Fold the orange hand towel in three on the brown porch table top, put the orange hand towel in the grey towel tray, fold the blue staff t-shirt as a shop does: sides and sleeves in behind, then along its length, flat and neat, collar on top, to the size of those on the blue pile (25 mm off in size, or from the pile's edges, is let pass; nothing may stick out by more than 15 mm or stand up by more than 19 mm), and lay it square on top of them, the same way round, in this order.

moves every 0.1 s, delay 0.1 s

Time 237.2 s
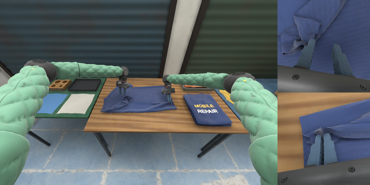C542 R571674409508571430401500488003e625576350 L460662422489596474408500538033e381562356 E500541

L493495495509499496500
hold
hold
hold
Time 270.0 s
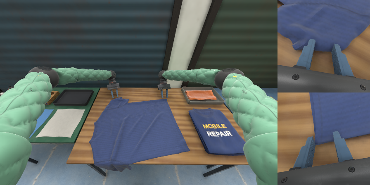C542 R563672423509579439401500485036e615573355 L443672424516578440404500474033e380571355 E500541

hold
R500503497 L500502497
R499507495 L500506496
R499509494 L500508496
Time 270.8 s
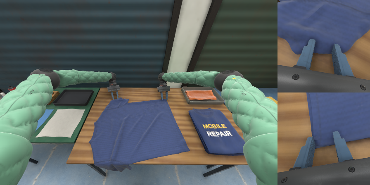C542 R562677420509579439401500485036e615577354 L443677422516578440403500474033e380574354 E500541

hold
hold
hold
hold
hold
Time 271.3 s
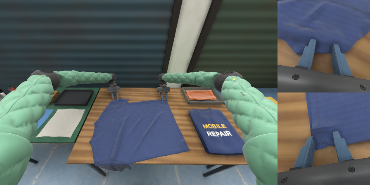C542 R562678420510579439401500485036e615577355 L443678422516578440404500474030e380574355 E500541

hold
hold
L500498498
hold
L500498498
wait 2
R499500498500500500493 L500498499501500500496
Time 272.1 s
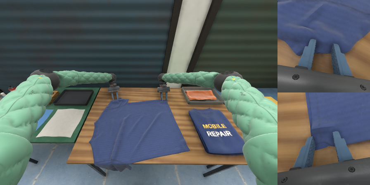C542 R562678420510579439401500485036e615577355 L443678421516578440403500474030e380574354 E500541

R498500498500500500490 L500498499501500500490
R497500498 L500498499500500500490
R496500498500500501490 L500498499500500500490
R496500498
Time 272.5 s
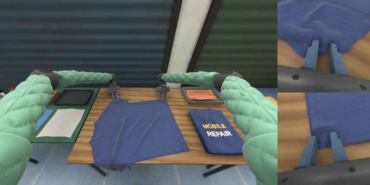C542 R561678420509578439401500485020e615577355 L443678421516579440403500474017e380574354 E500541

R496500498501500500491e486506505 L500499499500500500495
R496500497e486504505
R497500498500500500497 L500498499500500500497
R497500498
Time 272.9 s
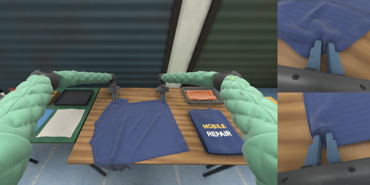C542 R560678420510579439401500485007e614577355 L443678421517579440403500474008e380574354 E500541

R497500498
hold
R499500498500500501497 L500499499500500501497
hold
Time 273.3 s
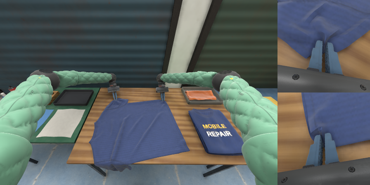C542 R559678420510579439401500485002e613577355 L443678421516579440403500474003e380574354 E500541

R500500499501500500505 L501499498500500500504
R500500499501500500495 L501499498500500500495
R500500498500500500500 L500499499
hold
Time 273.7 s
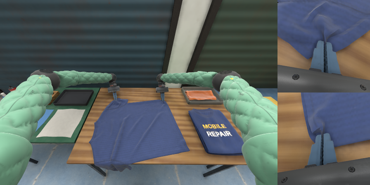C542 R559678420509579439401500485002e614577355 L443678421516579440403500474003e380574354 E500541

hold
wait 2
R500495497503500501500 L501489496503501500500
R500489496505500501500 L501478494506501501500e495488500
R501485495506500501500 L501473494507500502500e494481499
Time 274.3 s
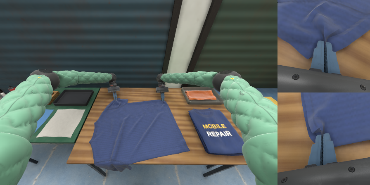C542 R559677419509580441401500485002e617575354 L444676420515580442403500475003e376570353 E500541

R501485494507500501500 L501473493506500502500
R500486495506500501500 L501474493506501501500
R500488496505500501500 L502477494506501501500
R499492498 L501486497
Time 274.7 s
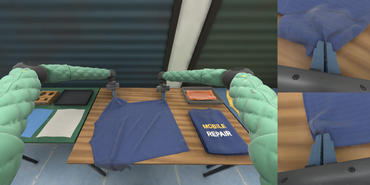C542 R558671417508586449401500485002e624569352 L444664418513586451403500476003e369560350 E500541

R500497499501500500500
hold
L500499499
R501498499
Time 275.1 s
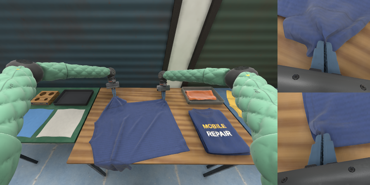C542 R558671417508587450401500485002e624569351 L444663418512587452403500476003e369560350 E500541

hold
R501497498
R501496497 L500497499
hold
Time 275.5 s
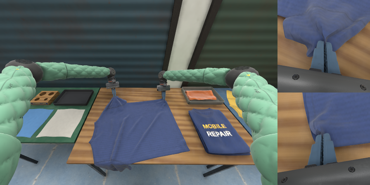C542 R559670417508587451401500485002e625569351 L444662417512587452403500476003e369560350 E500541

hold
hold
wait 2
R500496496504500501500 L501493491504500501500
R501494493508500501500e506495497 L502487484508501502500e492488497
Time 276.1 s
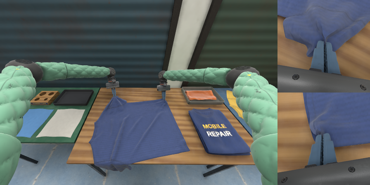C542 R559670417508587451401500485002e626568350 L444662417512587452403500476003e367558349 E500541

R501493492510500502500 L502483481510501502500
R501493492510500502500 L503484481509501502500
R502494491509501501500 L503487481508501502500
R502493491509501501500 L503487482509501502500
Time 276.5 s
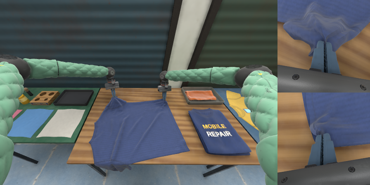C542 R559668414506593463401500484002e633565347 L445657411509593464403501477003e361552345 E500541

R502494491509500502500 L502487482509501502500e493488494
R501493490509499502500 L503487480509501502500e495487495
R502493488509500502500 L504488478509501502500
R502493488509500502500 L504490477509501502500
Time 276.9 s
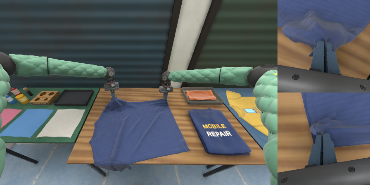C542 R560665410503597478401500485002e643561339 L446651401505598479402501479003e354543339 E500541

R502494488509500501500 L503491476509501502500
R502495488509500501500e510496492 L503491478509501502500
R501497488509500502500 L504494477508501502500e498492497
R502497488509500502500 L503495476508501502500
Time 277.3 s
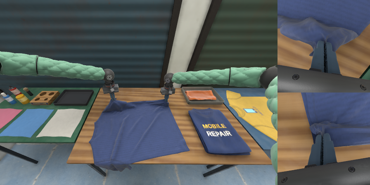C542 R561662405501600492401500485002e650556334 L448647392502600493402500481003e349537334 E500541

R502496487509500501500 L504495475509501502500
R502498486509500501500 L504497475509501502500
R501497489509500502500 L503497478509501502500
R502499490509500502500 L502500479509501501500
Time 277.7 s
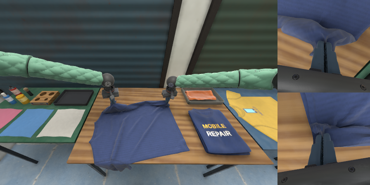C542 R561663401499600504401500485002e655557329 L450647383499600504402500482003e347536332 E500541

R501500491509500501500 L503501480509501501500e496510498
R501500491509500501500 L503501479509501502500e495519498
R501500491509500501500 L502503480509501502500
R501501491510500502500 L502505481509501502500
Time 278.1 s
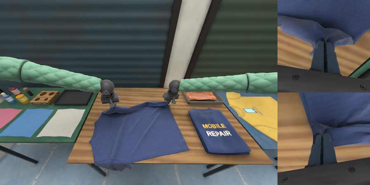C542 R562662397497598518401500485002e660558324 L451647374497598518401500484003e343539330 E500541

R501501491510500502500 L503505481509501502500
R502502491509500501500 L503505480510501501500
R501502492509500501500 L503507482510501501500
R500503492510500502500 L502509483509501501500
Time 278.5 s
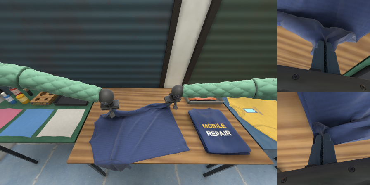C542 R562663394495595532401500485002e665560318 L452649366495594533401500485003e342544329 E500541

R500503493510500502500 L502509483509501502500
R501503493509500501500 L502509484509501502500e503522505
R501504493509500501500 L502511485509501501500e499532501
R500505493509500502500 L501513486510501501500
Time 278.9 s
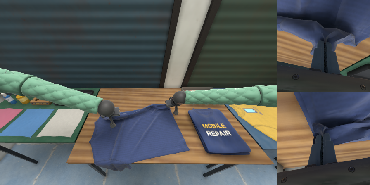C542 R563666391493588547401500485002e670566312 L453655359493588547401500487003e342556331 E500541

R500505494509500502500 L501512487510501501500
R501504495510500501500e502511495 L501512488509501501500
R500505495510500501500 L501514489509501501500e503530500
R499506495509500501500 L501514490510501501500e498539494
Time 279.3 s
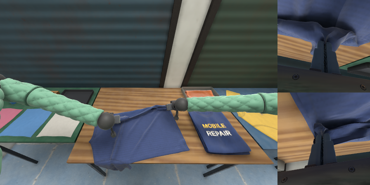C542 R563668389491580559401500485002e672571308 L454660354493580559401500488003e344567332 E500541

R500506496509500501500 L500515491510501501500e502535496
R500506496509500502500 L500515492509502501500e502533494
R500506497506500501500 L500515494506502501500e498531490
R500506497503499500500 L500516495503501500500
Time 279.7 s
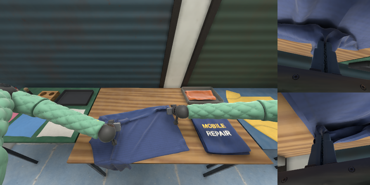C542 R563672387489573568401500485002e673576305 L454667351493572569401500490003e344579330 E500541

R499506498 L499516497
R500506498501500500500 L499515497501501500500
L500509498
R499500499 L500502499
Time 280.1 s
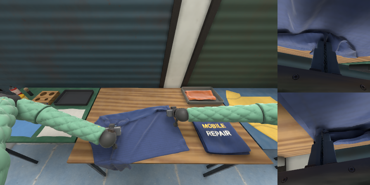C542 R563675387489571570401500484002e673579304 L454675349494570571400500491003e344588327 E500541

hold
hold
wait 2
R499499499 L499500499
R498499499 L499500500
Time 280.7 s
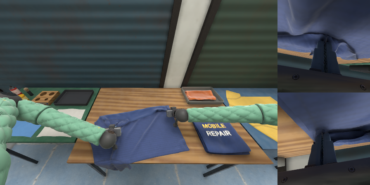C542 R563675387489571570401500484002e673579305 L455675349494570571400500491003e344588327 E500541

L499500500
hold
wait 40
R501499497
R502499494
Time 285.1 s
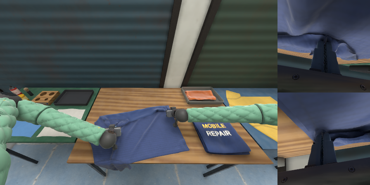C542 R563675387489571570401500484002e673579304 L454675350494570571400500491003e344588327 E500541

R503499493
R503498493
R503498493
R503499493
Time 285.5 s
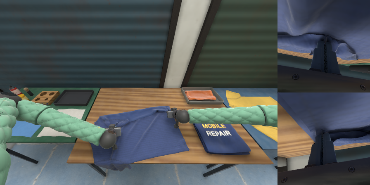C542 R564675385489571570401500484002e674579302 L454675350494570571400500491003e344588327 E500541

R502499495
hold
hold
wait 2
R501499499500500500510 L499499499500500500510
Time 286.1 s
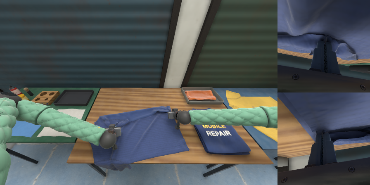C542 R565675383489571570401500484002e675579301 L454675350494570571400500491003e344588327 E500541

R503499498500500500516 L499499498500500500513
R503498498 L500499498
R503498498500500500514 L500499498500500500508
R503499498 L500499498
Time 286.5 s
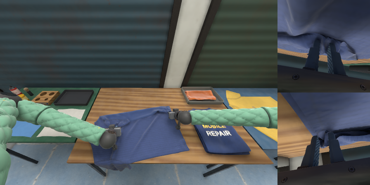C542 R567675383489571570401500484026e676579300 L454675349494570571400500491024e344588327 E500541

R503499498500500500510 L499499498500500500508
R504498499 L499499498
R504497498 L500498497499500500500
R503493491496500499500 L500495491495500499500e498492501
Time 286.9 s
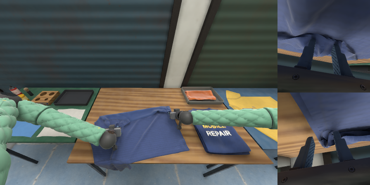C542 R569675382489571570401500484036e677579298 L454675349494570571400500491032e344588327 E500541

R503489485491500499504 L499491486491500499504e495487499
R503487483489500498500 L498488484489500499500e493484498
R503486483488500498500 L497488485489501499503
R504485488488500498500e500480505 L492486490488504500500
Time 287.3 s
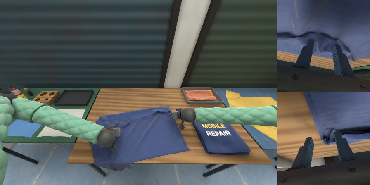C542 R570670376490581558401500484040e679572296 L454671343495581559400500492039e340582326 E500541

R505483494487500497503 L485483497487507502500
R505481496486500497500 L482482499486509502500
R506481496487500498500 L482482498487509501504
R506481496487499498500 L482482498487509501500e484467481
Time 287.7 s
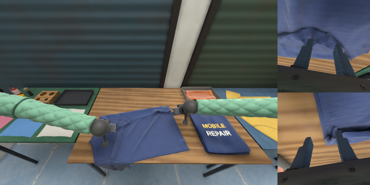C542 R573663373493591541401500484043e679563296 L447664342499591542400497505043e331568317 E500541

R506481495487499497503 L483482498487509502503
R506483496487500497500 L483483499487509502500
R506483496487500498500 L483483498486509502500
R505482495487500498500e494486511 L483482498486509502500e490485483
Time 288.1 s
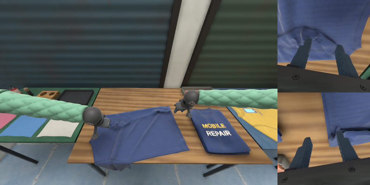C542 R576657372496597524401500483046e679558298 L441657342501597525402497518046e326558311 E500541

R506481495487500498504e493485512 L482482498487509502504e490494482
R506481496487499497500 L482483498487509502500e492494486
R506481496487499497500 L481482498487509502500e493489489
R506485496492500499500 L475484503492511501500e492490483
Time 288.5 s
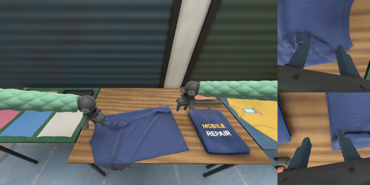C542 R579648370500600502402500482050e677551301 L432649341500600503406500533050e320552301 E500541

R507486496497500500504 L468486507498513501504
R508488495 L465488508500513501500
R507487495 L464488508500513500500
R507488496 L464488509500514500500
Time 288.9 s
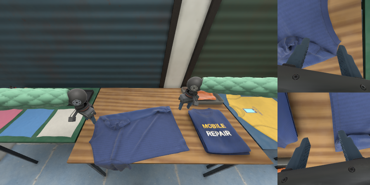C542 R582643369500600500402500482054e679550297 L418644345501600500414500551054e312551285 E500541

R508488497500500500504 L463488510500514501504
R508488498 L464488510500514501500
R508488498 L465488509500513500500
R508488496 L464487509501513500500e495501477
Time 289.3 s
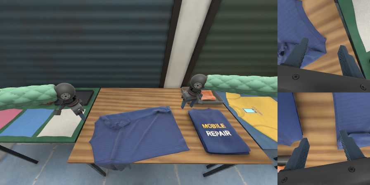C542 R585639368500600500402500482058e681549294 L404639349500600500425500566058e309552274 E500541

R508488496 L466488508501513501500e496499482
R505492497 L481492504500508501500
L494496501500503500503
hold
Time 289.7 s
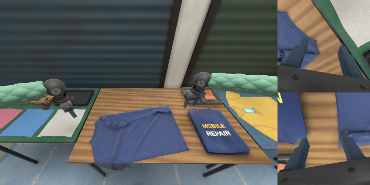C542 R588635367500600500402500482058e683549290 L393636352501600500436500577061e306553264 E500541

L501499500
hold
hold
hold
